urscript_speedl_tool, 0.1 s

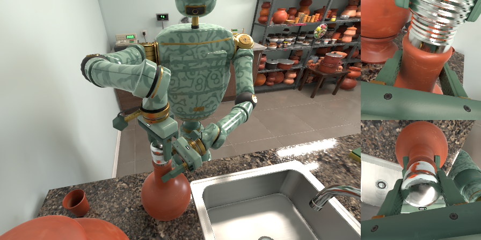R -66 358 335, 0 100 0, -68 0 74, 53. L -73 445 333, -84 20 -50, -51 0 86, 57. Camera 655, -2 60 80, 100 3 0

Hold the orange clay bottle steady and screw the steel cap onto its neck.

speedl(in_tool([-0.002, -0.002, 0.013, 0.01, 0.00, -0.77]), a=5) # right
rq_move(156) # right
speedl(in_tool([0.000, 0.000, 0.000, 0.00, 0.00, 0.00]), a=5) # left
rq_move(147) # left
